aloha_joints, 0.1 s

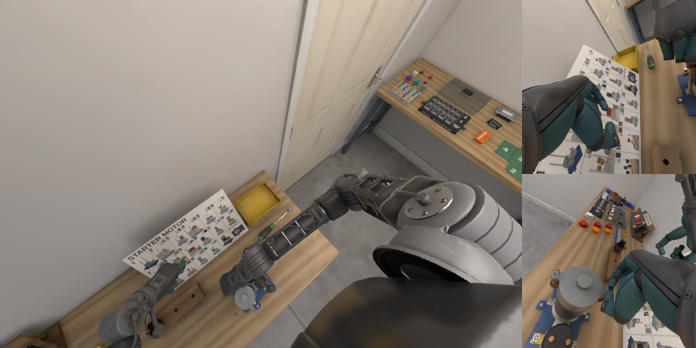R joints 17 31 -80 107 21 -43 8, 233 49 198, -7 2 -100, 34 94 0, 0, tips 18 36 106, 19 57 109, 6 44 70, -10 41 62. L joints 1 36 -29 102 -122 57 132, 401 161 232, 0 0 -100, -34 94 0, 13, tips 17 -27 106, 18 -67 108, 6 -44 74, -10 -40 66. Torso joints 744. Base. Camera 201 -46 1026, 28 -32 -90, -75 -66 0
[0.017, 0.628, -0.508, 1.785, -2.128, 1.001, 2.301, 0.14, 0.017, -0.027, 0.106, 0.018, -0.067, 0.108, 0.006, -0.044, 0.074, -0.010, -0.040, 0.066, 0.299, 0.537, -1.389, 1.871, 0.374, -0.756, 0.147, 0.00, 0.018, 0.036, 0.106, 0.019, 0.057, 0.109, 0.006, 0.044, 0.070, -0.010, 0.041, 0.062, 0.744, 0.000, 0.000, 0.000]

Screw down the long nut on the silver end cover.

[0.017, 0.628, -0.508, 1.785, -2.128, 1.001, 2.301, 0.14, 0.017, -0.027, 0.106, 0.018, -0.067, 0.108, 0.006, -0.044, 0.074, -0.010, -0.040, 0.065, 0.298, 0.538, -1.389, 1.873, 0.373, -0.758, 0.148, 0.02, 0.019, 0.034, 0.105, 0.018, 0.061, 0.108, 0.006, 0.044, 0.070, -0.010, 0.041, 0.063, 0.744, 0.000, 0.000, 0.000]
